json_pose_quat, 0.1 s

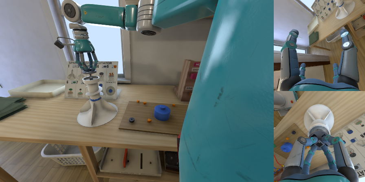R 574 -325 274, 1 -1 -100, 59 -81 1, 19, tips 0 -16 123, 18 0 123, 0 17 123, -17 0 123. L 382 254 457, 70 -53 -48, -66 -74 -15, 126, tips 0 73 123, 73 0 123, 0 -73 123, -73 0 123. Base. Head -57 26. Camera 127 -77 370, 50 -75 -43, -83 -55 0
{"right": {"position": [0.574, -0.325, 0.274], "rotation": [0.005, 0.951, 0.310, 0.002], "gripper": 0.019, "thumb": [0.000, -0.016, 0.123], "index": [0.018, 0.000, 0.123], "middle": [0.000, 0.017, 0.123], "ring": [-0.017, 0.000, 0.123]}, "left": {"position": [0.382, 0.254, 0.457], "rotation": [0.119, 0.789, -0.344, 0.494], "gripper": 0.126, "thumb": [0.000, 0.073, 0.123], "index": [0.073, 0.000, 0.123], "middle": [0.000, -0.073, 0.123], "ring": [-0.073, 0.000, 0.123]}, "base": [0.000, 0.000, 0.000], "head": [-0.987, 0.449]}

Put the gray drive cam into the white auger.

{"right": {"position": [0.575, -0.325, 0.261], "gripper": 0.005, "thumb": [0.000, -0.004, 0.116], "index": [-0.002, 0.000, 0.112], "middle": [0.000, -0.002, 0.112], "ring": [0.003, 0.000, 0.113]}, "left": {"position": [0.383, 0.254, 0.457]}}
